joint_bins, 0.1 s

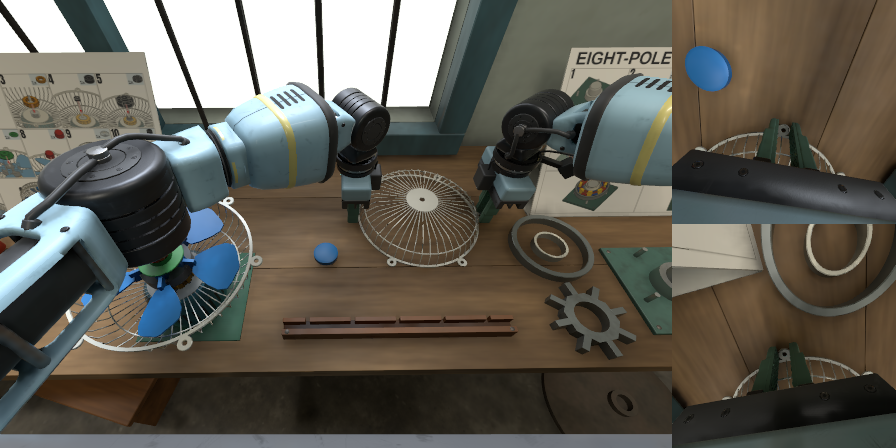R joints 124 40 -114 79 -83 71 127, 595 -295 799, 0 -1 -100, -100 0 0, 17. L joints 111 -4 -92 51 85 -83 -35, 595 -34 798, 0 0 -100, 100 0 0, 17. Torso joints 368. Base. Head 0 52. Camera 204 0 1262, 61 0 -79, 0 -100 0

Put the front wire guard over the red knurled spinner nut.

136 129 128 131 132 133 128 0 134 129 131 131 130 122 130 0 126 128 128 128 128 128
